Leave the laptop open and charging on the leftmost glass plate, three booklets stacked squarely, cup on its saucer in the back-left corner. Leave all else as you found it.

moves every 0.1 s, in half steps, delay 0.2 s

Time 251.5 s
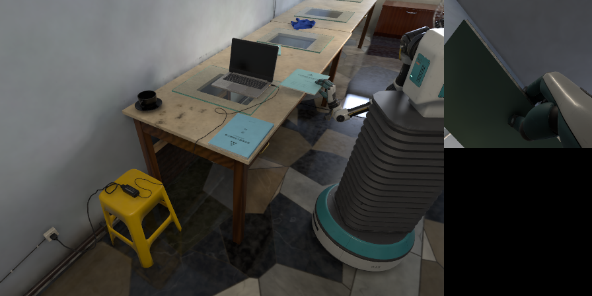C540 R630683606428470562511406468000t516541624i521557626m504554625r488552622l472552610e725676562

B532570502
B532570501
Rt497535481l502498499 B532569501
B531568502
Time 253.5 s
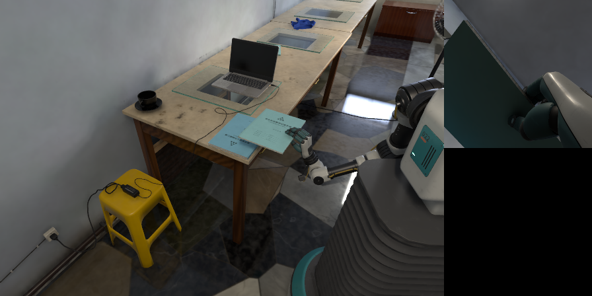C540 R566683488426470561512406468000t516540624i521557626m504554625r488552621l472552609e662676447

B505511501
B503506500
hold
hold
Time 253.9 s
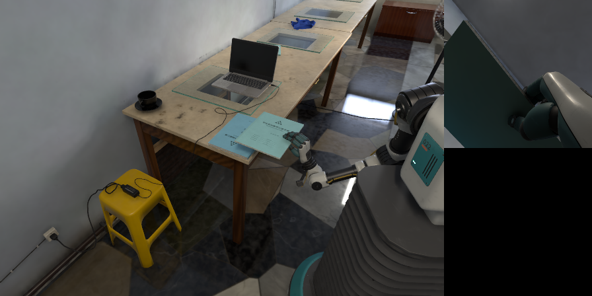C540 R563683481426470561512406468000t516540624i521557626m504554625r488552621l472552609e658676440

hold
hold
hold
hold
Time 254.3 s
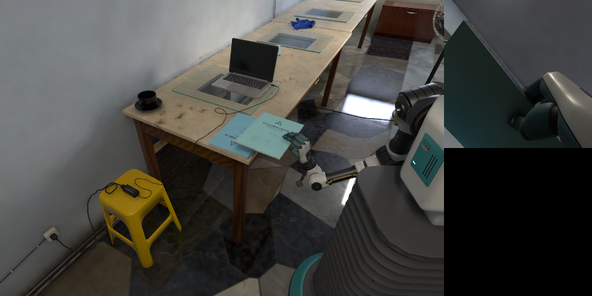C540 R563683481426470561512406468000t516540624i521557626m504554625r488552621l472552609e658676439

hold
hold
R473502522
R448510545
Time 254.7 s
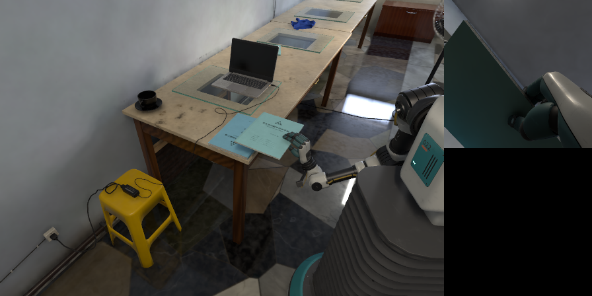C540 R563683481426470561512406468000t516540624i521557626m504554625r488552621l472552609e658676439

R436516552500498500500
R445522544496498498500
R460528527493498497500
R475532516490500499500
